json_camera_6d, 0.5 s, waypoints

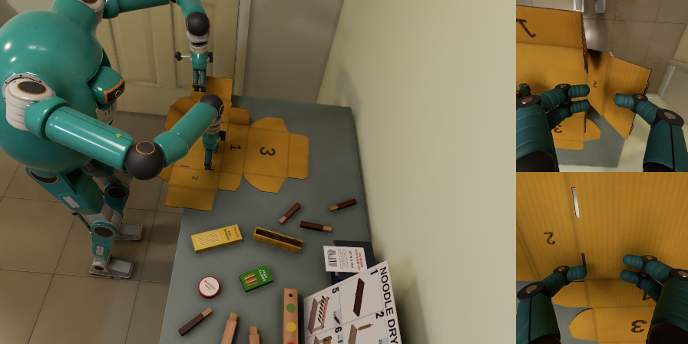R -158 -44 1412, -10 62 78, 7 -77 63, 45, tips 0 -28 130, 12 35 135, -12 32 134. L -196 -303 1486, -5 65 76, 5 -76 65, 31, tips 0 25 130, 12 -23 130, -12 -23 130. Base. Camera 1956, 10 -62 -77
{"right": {"position": [-0.158, -0.044, 1.412], "rotation": [-0.993, -0.117, -0.028, 0.073, -0.774, 0.629], "gripper": 0.045, "thumb": [0.000, -0.028, 0.130], "index": [0.012, 0.035, 0.135], "middle": [-0.012, 0.032, 0.134]}, "left": {"position": [-0.196, -0.303, 1.486], "rotation": [-0.998, -0.067, -0.008, 0.046, -0.760, 0.648], "gripper": 0.031, "thumb": [0.000, 0.025, 0.130], "index": [0.012, -0.023, 0.130], "middle": [-0.012, -0.023, 0.130]}, "base": [0.000, 0.000, 0.000]}

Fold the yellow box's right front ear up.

{"right": {"position": [-0.190, -0.028, 1.344], "rotation": [-0.923, -0.311, 0.228, 0.385, -0.736, 0.557], "gripper": 0.040, "thumb": [0.000, -0.029, 0.130], "index": [0.012, 0.028, 0.131], "middle": [-0.012, 0.029, 0.131]}, "left": {"position": [-0.160, -0.212, 1.452], "rotation": [-0.995, -0.093, -0.040, 0.047, -0.775, 0.630], "gripper": 0.023, "thumb": [0.000, 0.023, 0.128], "index": [0.012, -0.019, 0.130], "middle": [-0.012, -0.019, 0.130]}, "base": [0.000, 0.000, 0.000]}
